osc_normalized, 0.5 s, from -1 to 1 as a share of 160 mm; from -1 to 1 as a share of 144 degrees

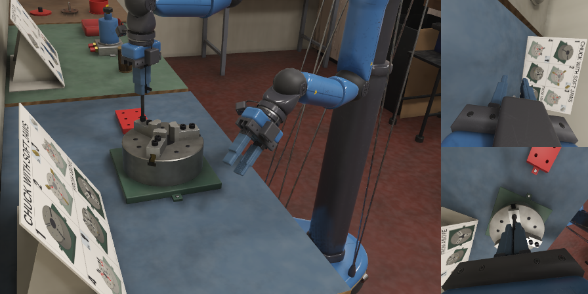R 633 122 219, 0 0 -100, -79 -61 0, 7. L 480 449 166, 66 39 -64, 70 -1 72, 30. Base. Camera 791 1251 685, -28 -83 -49, -96 29 6

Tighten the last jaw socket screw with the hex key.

[-0.014, 0.005, 0.003, 0.001, -0.002, -0.439, 1.00, 0.000, 0.000, 0.000, 0.000, 0.000, 0.000, 0.37, 0.000, 0.000, 0.000]
